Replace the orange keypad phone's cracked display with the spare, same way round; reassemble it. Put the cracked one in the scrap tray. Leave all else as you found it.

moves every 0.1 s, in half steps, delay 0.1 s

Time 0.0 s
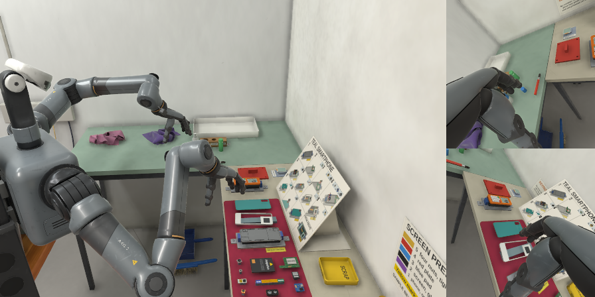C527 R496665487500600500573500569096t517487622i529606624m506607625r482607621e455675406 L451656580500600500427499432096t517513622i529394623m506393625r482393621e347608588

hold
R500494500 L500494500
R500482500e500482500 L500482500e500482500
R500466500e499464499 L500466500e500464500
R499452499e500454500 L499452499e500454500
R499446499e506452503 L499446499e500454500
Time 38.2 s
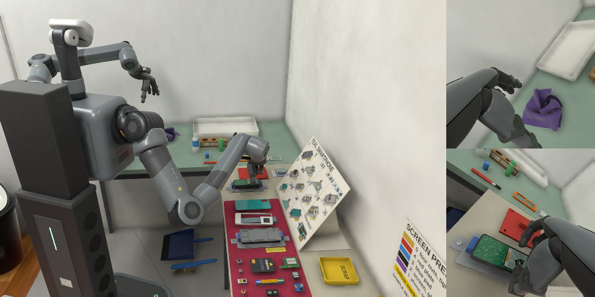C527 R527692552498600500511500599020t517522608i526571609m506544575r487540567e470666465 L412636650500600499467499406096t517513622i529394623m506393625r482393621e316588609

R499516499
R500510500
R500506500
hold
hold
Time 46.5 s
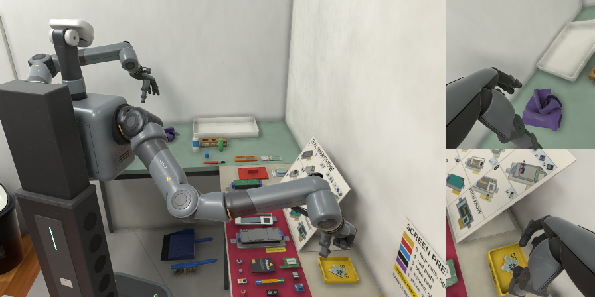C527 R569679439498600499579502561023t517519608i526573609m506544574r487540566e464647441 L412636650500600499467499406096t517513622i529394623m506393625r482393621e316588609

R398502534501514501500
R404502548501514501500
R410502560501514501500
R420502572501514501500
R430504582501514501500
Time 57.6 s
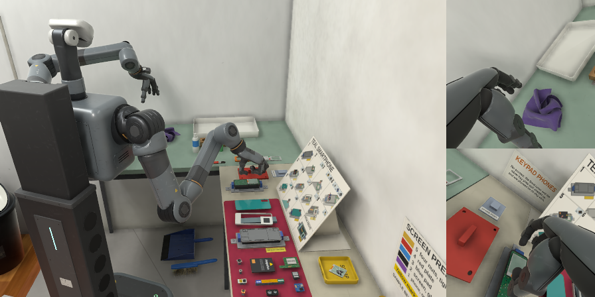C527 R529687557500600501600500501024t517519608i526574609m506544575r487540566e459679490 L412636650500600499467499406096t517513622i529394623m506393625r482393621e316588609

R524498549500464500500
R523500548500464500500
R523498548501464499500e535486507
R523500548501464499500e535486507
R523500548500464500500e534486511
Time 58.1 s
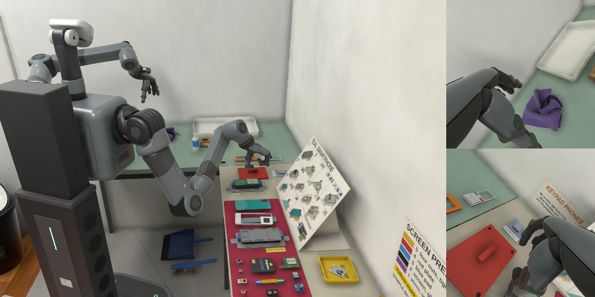C527 R535687570500600500594500534024t517519608i526574609m506544575r487540567e469676492 L412636650500600500467499406096t517513622i529394623m506393625r482393621e316588609

R523500548500464500500e533484515
R523498548503466500500e534484517
R523498548503466500500
R523498548501464499500
R521500549500464500500
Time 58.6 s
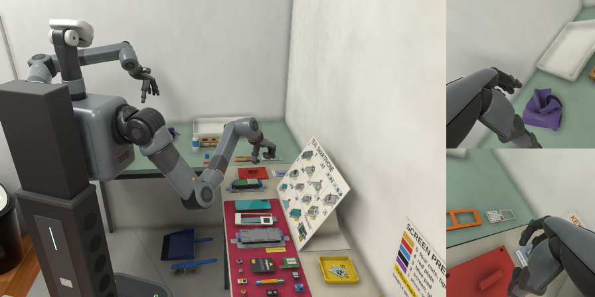C527 R541687583500600500577500563024t517519608i526574609m506544575r487540567e478671498 L412636650500600499467499406096t517513622i529394623m506393625r482393621e316588609

R521500549500464500500
R523500548501466499500
R523500548501466499500
R523498548500464500500
R523498548500464500500
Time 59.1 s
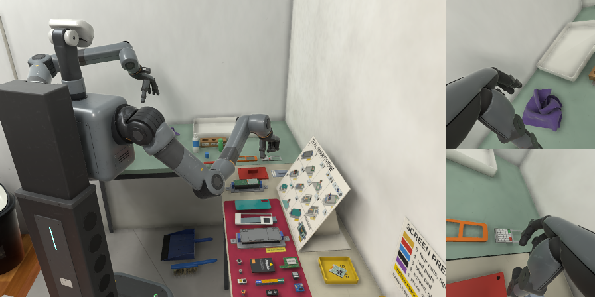C527 R547687597500600499552501586024t517519608i526574609m506544575r487540567e488664506 L412636650500600500467499406096t517513622i529394623m506393625r482393621e316588609

R523498548500466500500
R521498547503466500500
R521498547503464500500
R520504545501466499500
R519524538500472500500
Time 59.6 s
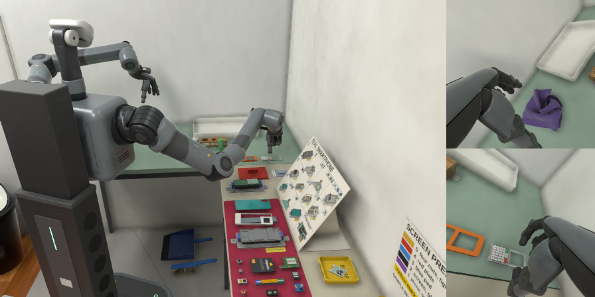C527 R553687610500600500521500598024t517519608i526574609m506544575r487540567e495653520 L412636650500600500467500406096t517513622i529394623m506393625r482393621e316588609

R513546527500480500500
R507552516501488499500
R501546504
R500526500
hold
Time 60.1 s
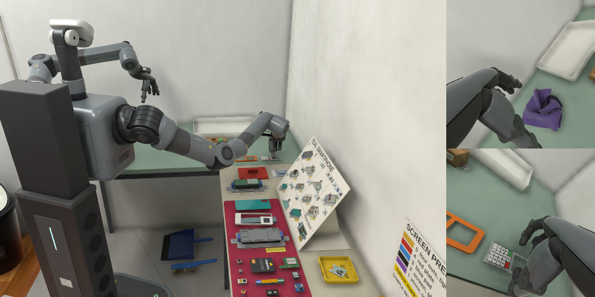C527 R555699614500600500511500599024t517519608i526574609m506544575r487540567e494651526 L412636650500600499467499406096t517513622i529394623m506393625r482393621e316588609

hold
R499500499
hold
hold
R501506499500502500500
R501514496
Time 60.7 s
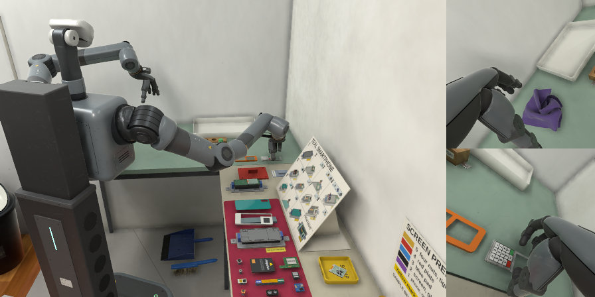C527 R555699614500600500511500599024t517519608i526574609m506544575r487540567e494651526 L412636650500600499467499406096t517513622i529394623m506393625r482393621e316588609

R500518497500502500500
R501516499
hold
R500502500
hold
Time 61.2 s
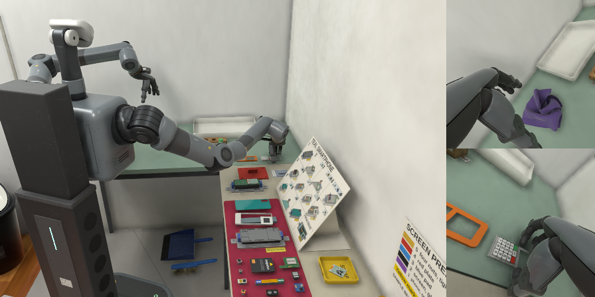C527 R555702613500600500512500599024t517519608i526574609m506544575r487540567e494652526 L412636650500600499467499406096t517513622i529394623m506393625r482393621e316588609

Rt500505500i500495500
hold
Ri500495500
Rt500498500i500499500
Rt501502499i500497499m500500499r500500499
Ri500496499m500500498r500500498
Rt501504499
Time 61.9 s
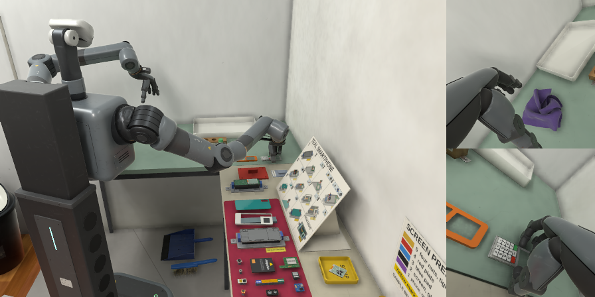C527 R555702613500600500512500599020t517521608i526570609m506544573r487540565e494652526 L412636650500600499467499406096t517513622i529394623m506393625r482393621e316588609

Rt500504499i500496499m500500498
Rr500501499
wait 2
R500478500
R499454499t501505499i500495499m500500499r500500499
R497438492t501506499i500494498
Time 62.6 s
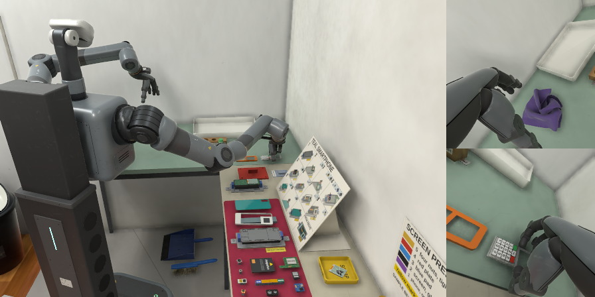C527 R555697613500600500513500599019t517522608i526570609m506544572r487541564e494651525 L412636650500600499467499406096t517513622i529394623m506393625r482393621e316588609

R489436480
R476452456t501508498i500493497m500500499r500500499
R464472431
R456490417t501509497i499491497m500500498r500500499
R453498411
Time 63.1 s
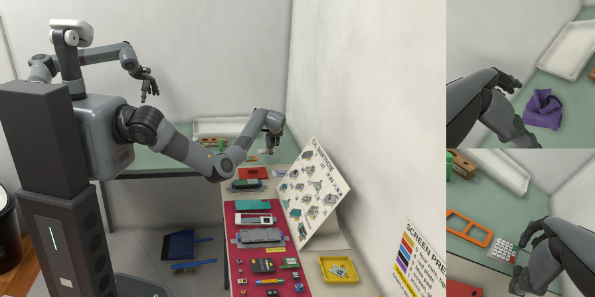C527 R548687600501600500513500599019t517522608i526570609m506544570r487541562e494658508 L412636650500600499467499406096t517513622i529394623m506393625r482393621e316588609

R452502410500498503500t501510497i499490496r500500499
R452502410
R450502411t501512496i499489495m500500499r500500499
R449504410
R452502410t502513496i499487494m500500499r500501499
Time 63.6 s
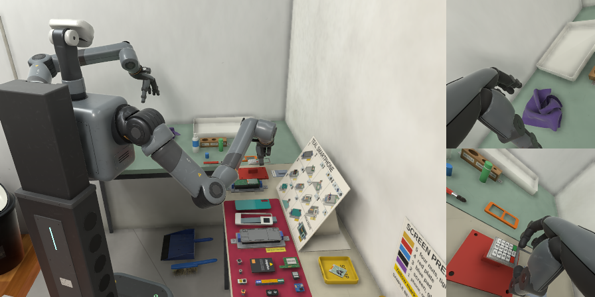C527 R535687575500600501512499599019t516522608i526570610m506544568r487541561e484665484 L412636650500600499467499406096t517513622i529394623m506393625r482393621e316588609

R452502410
R452504410t502514496i499486494m500500499r500500499
R454506415499498501500t502515495i499486493r500500499
R469520441e450504459
R484532470t503516494i499485493m500500499r500500499
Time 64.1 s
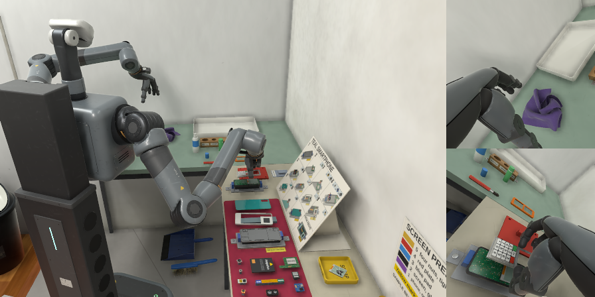C527 R523688553500600501511499599019t516522608i526569609m506544567r487542560e469666465 L412635650500600499467499406096t517513622i529394623m506393625r482393621e316588609

R496524490
R499510499t503518494i499484492m500500499r500500499
hold
Rt503519493i499483491m500500499r500501499
R499500499500500503500
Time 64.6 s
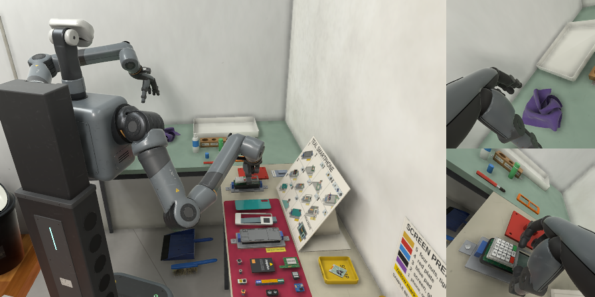C527 R523691552500600500511500599019t517522609i526569609m506544566r487542559e467667464 L412636650500600499467499406096t517513622i529394623m506393625r482393621e316588609

R501502499500500506500t503520492i499481490m500501499r500501499
R503504500501500507500
R501506499501500507500t503521492m500500499r500500499
R501510499500500506500
R501510499t503522491i498479489m500500499r500500499
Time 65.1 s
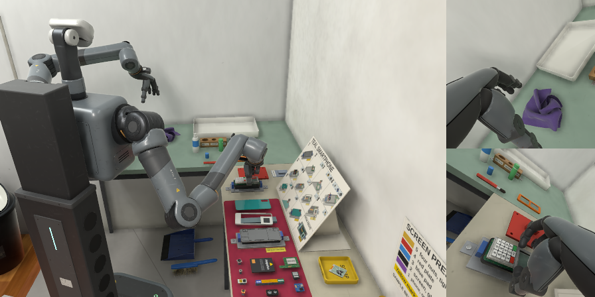C527 R523693552494600501511500599019t516522609i526569609m506545565r486543557e468667465 L412636650500600499467499406096t517513622i529394623m506393625r482393621e316588609

R500510500
hold
R500504500
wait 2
R500500500
R500498500
